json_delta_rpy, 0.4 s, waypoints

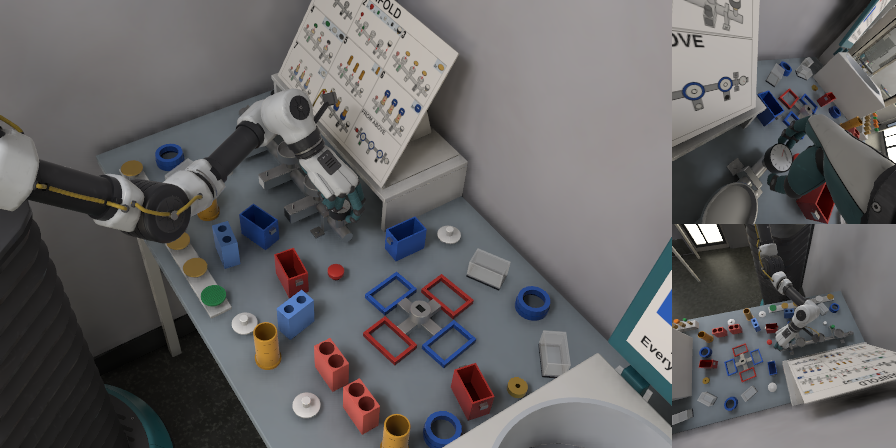R 458 -546 94, 0 0 -100, -30 -96 0, 47, tips 16 15 124, 24 77 125, 6 78 125, -10 42 56, -22 42 51. Base. Camera -514 -887 1186, 63 23 -74, 34 -94 0

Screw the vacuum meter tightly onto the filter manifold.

{"arm": {"position": {"x": -0.4, "y": 0.2, "z": -0.1}, "rotation": {"roll": 0.1, "pitch": 0.2, "yaw": 49.1}, "grip": 0.50, "thumb": {"thumb_x": -0.8, "thumb_y": 0.0, "thumb_z": 0.0}, "index": {"index_x": -0.3, "index_y": 2.0, "index_z": 0.0}, "middle": {"middle_x": 0.0, "middle_y": 0.5, "middle_z": 0.0}, "ring": {"ring_x": 0.0, "ring_y": -1.0, "ring_z": 6.0}, "little": {"little_x": 1.0, "little_y": -2.3, "little_z": 6.6}}}
